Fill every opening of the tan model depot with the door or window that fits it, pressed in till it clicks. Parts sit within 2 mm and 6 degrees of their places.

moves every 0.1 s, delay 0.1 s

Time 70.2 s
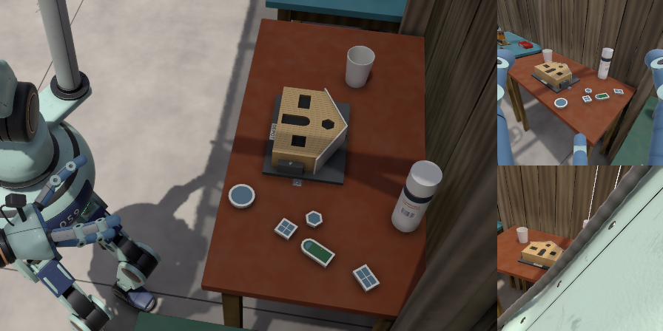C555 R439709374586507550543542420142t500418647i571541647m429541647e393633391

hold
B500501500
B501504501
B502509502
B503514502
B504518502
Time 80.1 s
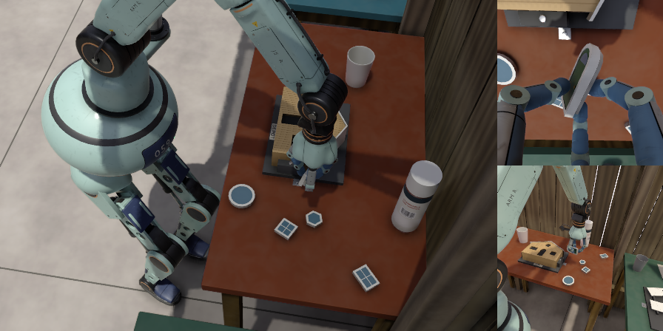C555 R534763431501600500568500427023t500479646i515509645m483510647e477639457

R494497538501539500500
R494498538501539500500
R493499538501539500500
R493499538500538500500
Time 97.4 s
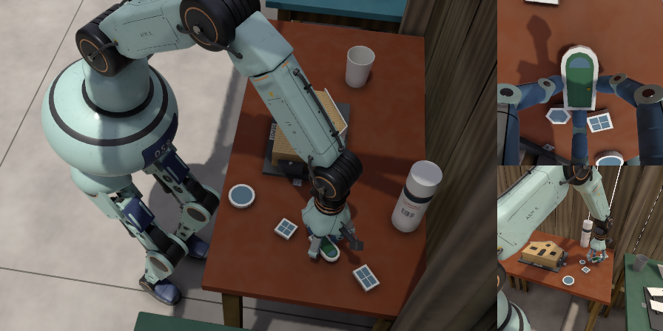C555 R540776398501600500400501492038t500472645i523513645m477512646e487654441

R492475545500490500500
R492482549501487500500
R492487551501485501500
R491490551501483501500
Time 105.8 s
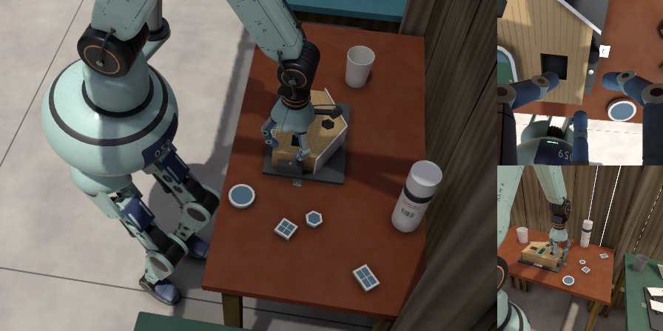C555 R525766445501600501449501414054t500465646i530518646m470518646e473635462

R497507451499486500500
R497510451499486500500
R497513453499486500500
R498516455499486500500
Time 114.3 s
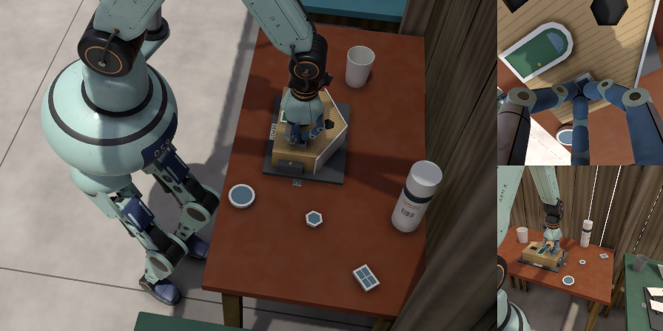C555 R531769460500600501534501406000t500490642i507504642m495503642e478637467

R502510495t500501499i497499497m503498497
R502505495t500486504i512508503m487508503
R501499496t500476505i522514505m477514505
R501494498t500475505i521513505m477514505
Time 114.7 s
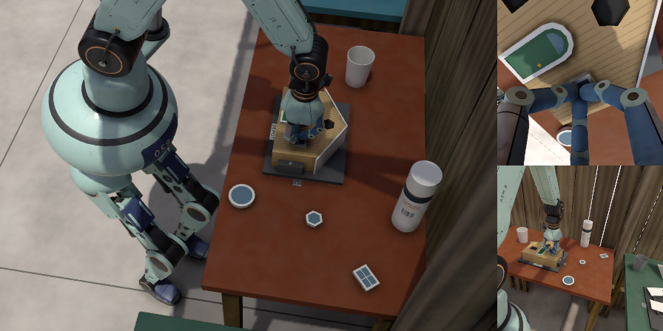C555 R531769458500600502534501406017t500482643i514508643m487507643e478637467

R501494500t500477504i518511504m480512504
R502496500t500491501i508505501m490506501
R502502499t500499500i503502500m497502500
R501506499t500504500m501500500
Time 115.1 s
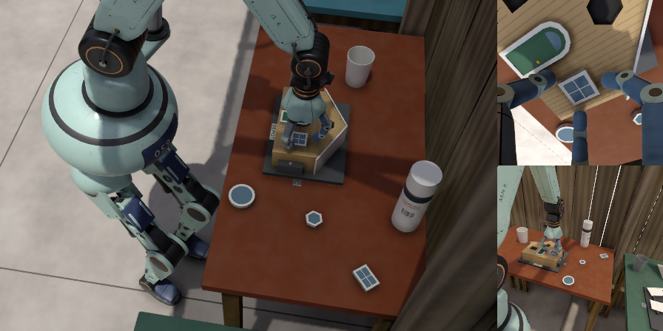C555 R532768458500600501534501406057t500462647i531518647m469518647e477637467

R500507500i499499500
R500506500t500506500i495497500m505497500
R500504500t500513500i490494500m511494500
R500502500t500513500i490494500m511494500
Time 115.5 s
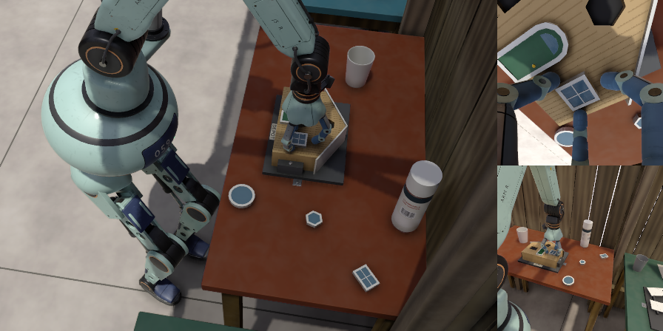C555 R532770458500600501534501406045t500470647i526515647m473516647e479638466

Rt500510500i490494500m508495500
Rt500505498i498499499m504496498
R501501499t500511495i492495496m512491494
R500500499t500517492i485492491m520486489
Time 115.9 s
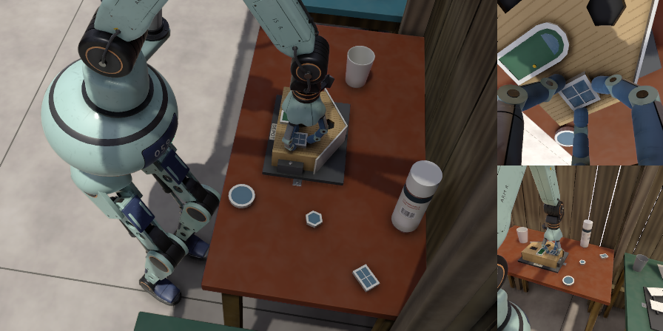C555 R532770458500600501534501406037t500473648i520511646m475515647e479638467

R500499500t500520491i483491490m522485488
Ri485492492
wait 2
R500498499
hold
Rm520484488
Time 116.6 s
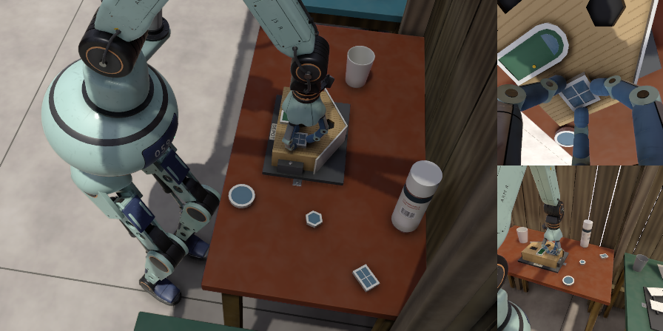C555 R532770458500600501534501406034t500474647i517510644m477515647e479638467

Rt500515494i492495497m516486492
Rt500510496i500500501m509489495
Rt500507498i503502502m504492498
Rt500505498i503502501m503494498
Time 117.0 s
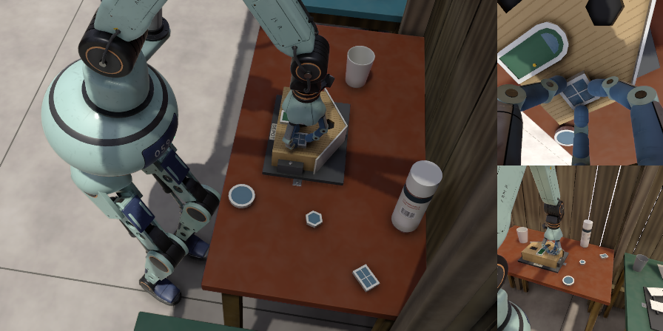C555 R532769458500600501534501406031t500474647i516509645m478514646e478637467

Rt500502499i501501500m501498499
R500502500t500499500i500500499m499501500
Rt500497500i501501499m497502500
R500500500t500495500i504502500m496503500
R500495500t500492500i510506502m491504501
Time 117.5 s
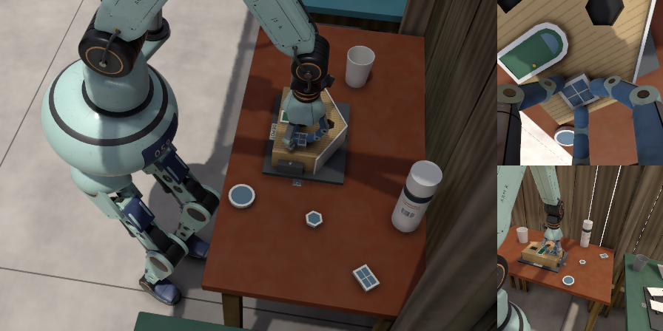C555 R532769458500600501534501406037t500471647i518511644m476516646e479637467

R500491498t500498500i506503502m496501501
R502490486t500502500m500498501
R504492472500499500500i501500501m503497500
R506496461500497500500
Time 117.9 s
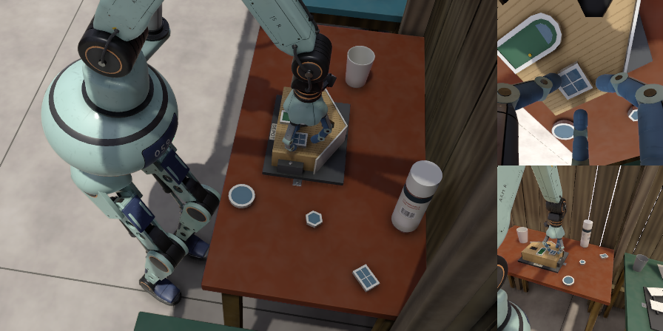C555 R533765452500600501534501406044t500470647i525514646m473516647e477637465

R507500454500496500500
R507504451499494500500i500501500
R507509451499493500500
R507514452499493500500
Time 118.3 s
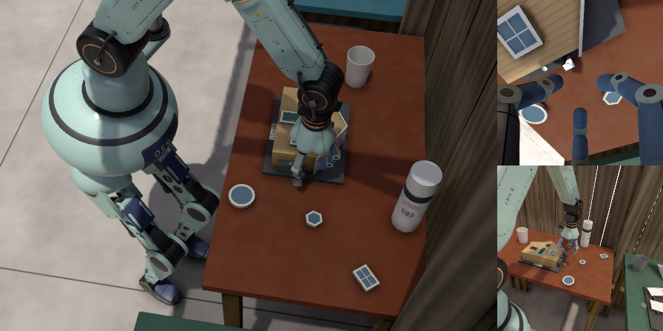C555 R536767431500600501542501409043t500471647i525515646m474515647e480641456

R507518456500493500500
R506522465500493500500i501500500
R504524475499493500500
R502520486499495499500
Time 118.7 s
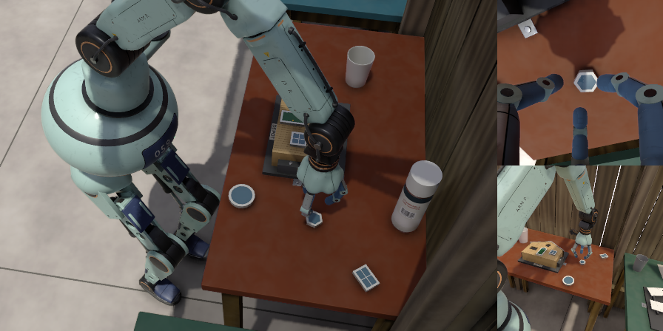C555 R538777415500600501552501415044t500471647i525515646m474515647e487651446

R501514495499497499500
R500506499
R500501500
hold
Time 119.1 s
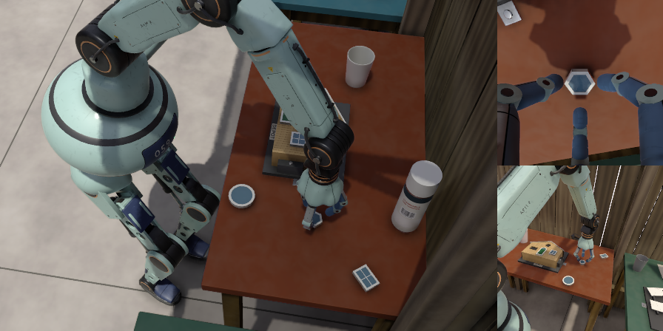C555 R538780414501600501554500416044t500471647i526515646m474515647e488653445

hold
R500504500
R500507500
R500510500
R500512500
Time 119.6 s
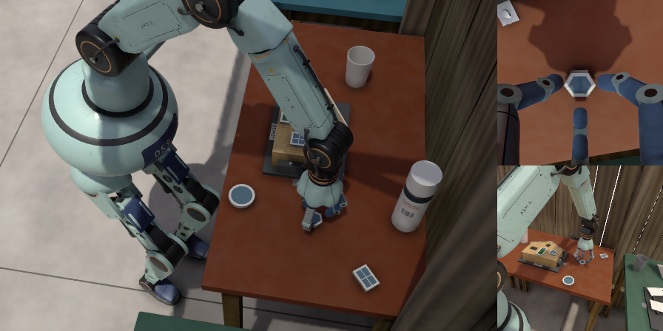C555 R538782414501600500554500416044t500471647i526515646m474515647e489654444

R500511500
R500508500t500506500i495497500m505497500
R500505500t500512500i490494500m510494500
Ri490494500m510494500
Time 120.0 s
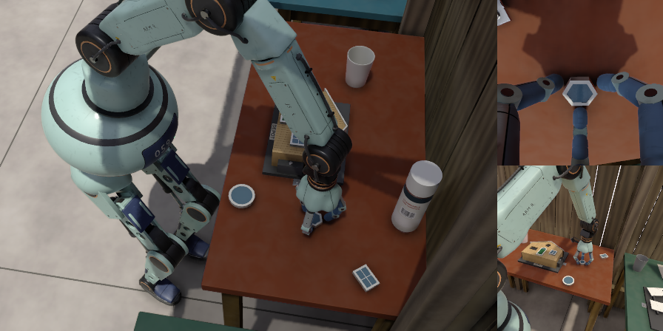C555 R538787414500600500554500416039t500473647i524514647m476514647e491656443

R500501500t500504498i495497498m505497498
Rt500509495i488493493m512493493
Rt500515491i481489488m519489488
Ri481489489m520489489
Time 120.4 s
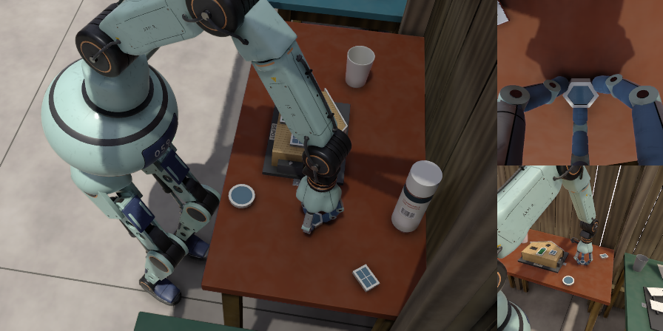C555 R538787414501600500554500416030t500478646i520511646m480512646e491656443

R500499500t500515493m519489490
R500494500
R500487501
R501476506
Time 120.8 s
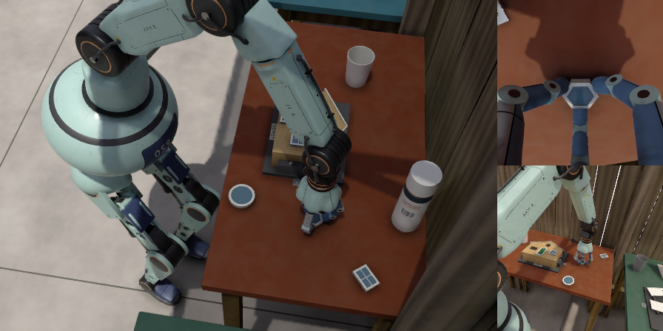C555 R538785414501600500554500416029t500478646i520511646m480512646e490655444

R502467512
R504465524500502501500
R506467536500503501500
R509473544500504500500
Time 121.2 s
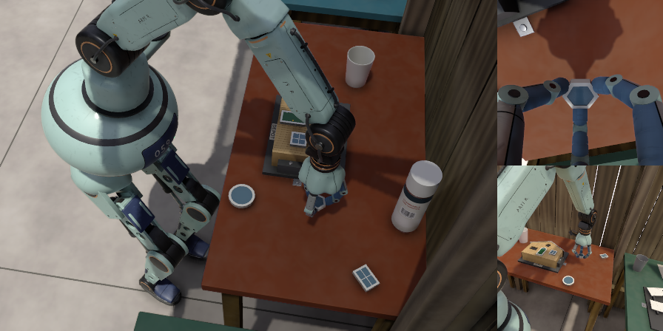C555 R540771422500600500553500415029t500478646i520511646m480511646e484646453

R509481548501506500500
R510487551501507500500
R510492551500506500500
R511495552500506500500
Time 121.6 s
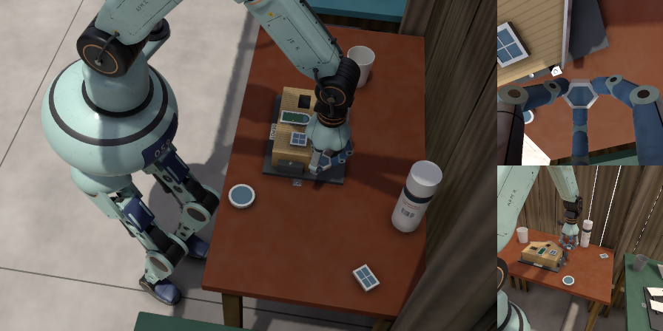C555 R544763443500600500545500411029t500478646i520511646m480511646e482641463

R510498551501506500500
R509501546501506500500
R508503540501505500500
R506503528501503500500
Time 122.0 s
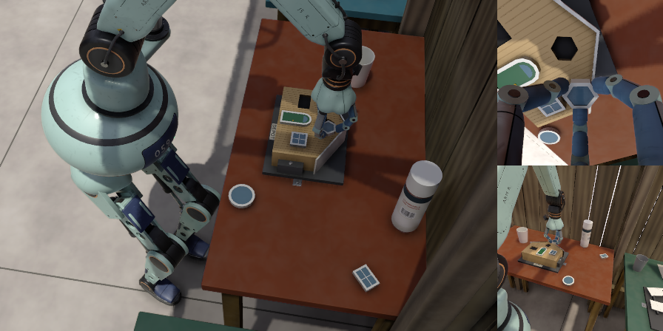C555 R548763465500600500537500407029t500478646i520511646m480511646e484641470

R503503516501502500500
R501502507
hold
hold
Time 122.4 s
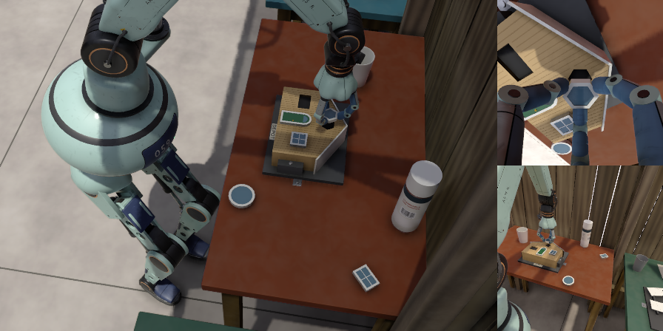C555 R549764471500600501534501406029t500478646i520511646m480511646e485641472

hold
R500504500
R500508500
R500510500
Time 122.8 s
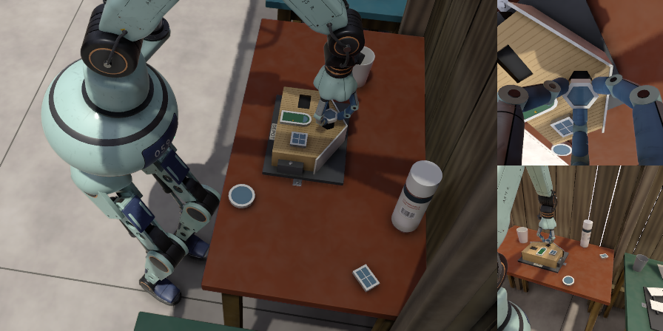C555 R549766471500600501534501406029t500478646i520511646m480511646e486642472

R500510500
R500509500
R500506500
R501504500
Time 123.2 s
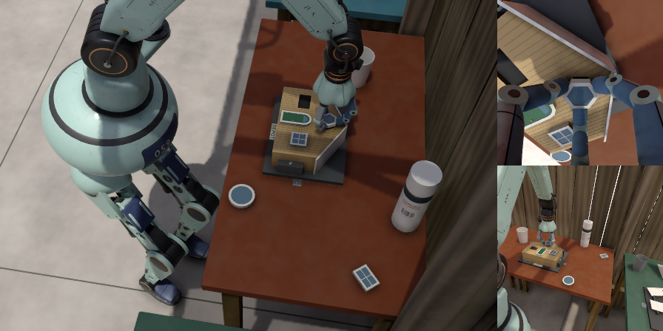C555 R549769471500600501534501406029t500478646i520511646m480511646e488644472

R500503500
R500503500
R500503500
hold
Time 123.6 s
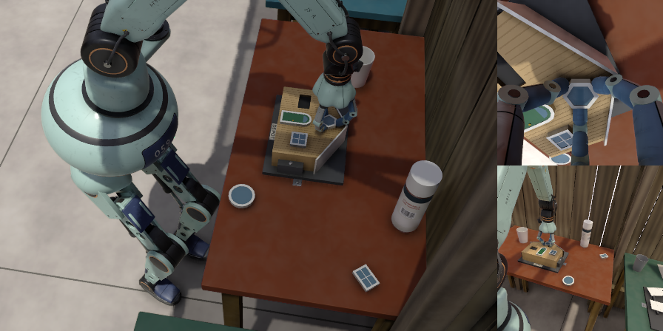C555 R549771471500600501534501406029t500478646i520511646m480511646e489644472

hold
Rt500507497i490495496m510494496
Rt500499500i499500500m501500500
Rt500498500i502501500m498501500
Rt500497500i503502500m497502500
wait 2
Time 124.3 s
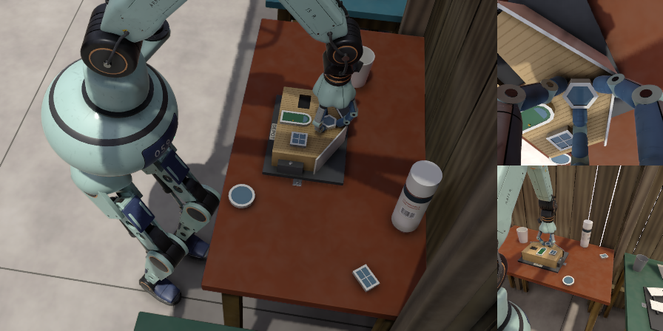C555 R549771471500600501534501406035t500475646i522513646m478513646e489644472

Rt500499500
Rt500499500
R500497500i502501500m498501500
R500491500
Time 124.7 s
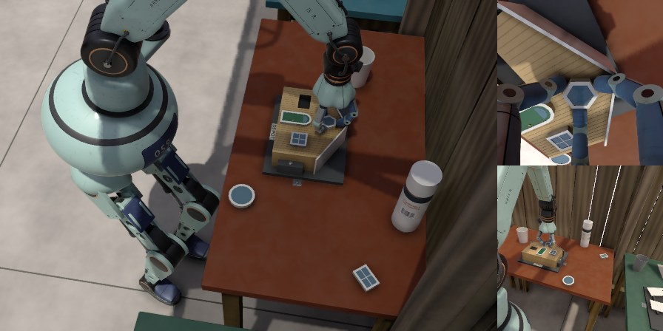C555 R549770471500600501534501406037t500474646i523513646m477513646e489644472

R500489500t500510501i491495501m509495501
R500491500i491495501m509495501
R500495500t500511500i491495500m510495500
hold
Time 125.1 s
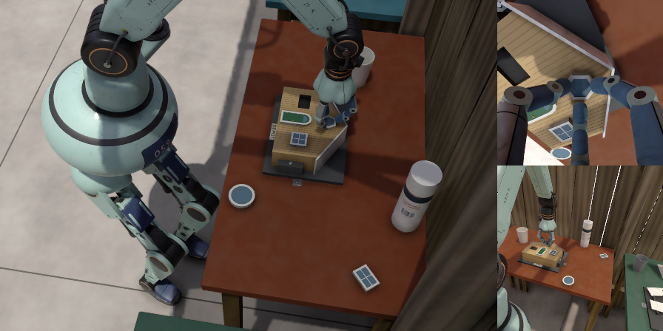C555 R549766471500600501534501406020t500483647i516509647m484509647e487642472

R500502500t500501499m502499499
R500504500t500506497i491495496m508495496
R500506499t500501500i497498500m502498500
R500508499t500504498i494497497m506496497
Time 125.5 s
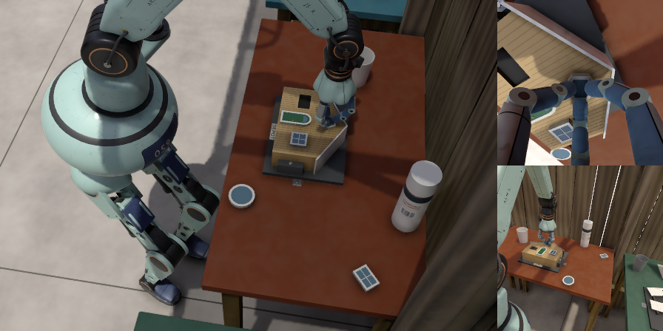C555 R549768471500600501534501406007t500488645i510506645m490506645e488643472

R500509500t500508496i490494494m511494494
R500511501t500500501i499500500m501500500
R501513499t500503499i496497498m504498498
R501513498t500507497i490494494m509495494
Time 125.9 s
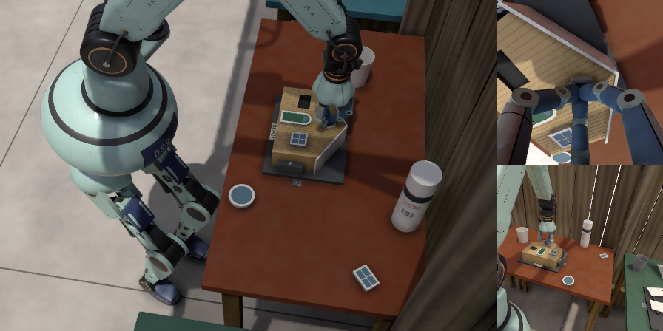C555 R549769472500600501534501406000t500492643i506504643m494504643e489644472

R501512498t500504499i492496496m507496496
R501508498t500495502i503502500m497502500
R501502498t500484504i515509504m485509504
R501496498t500480504i519511504m482511504
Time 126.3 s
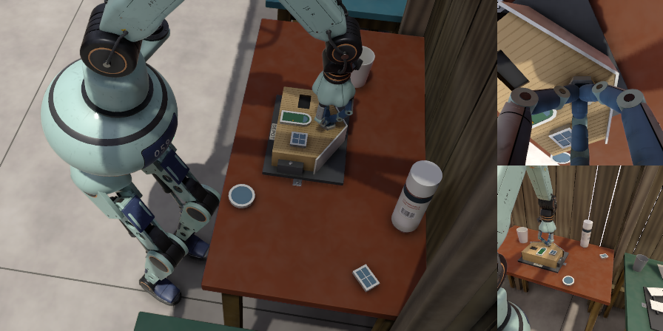C555 R549769471500600501534501406005t500489642i509505643m491505643e488644472

R501493499t500479504i518510504m483510504
R500495500t500488502i511507502m489507502
R500499500t500497501i504502501m496503501
R500504500t500501500i500501500m499501500
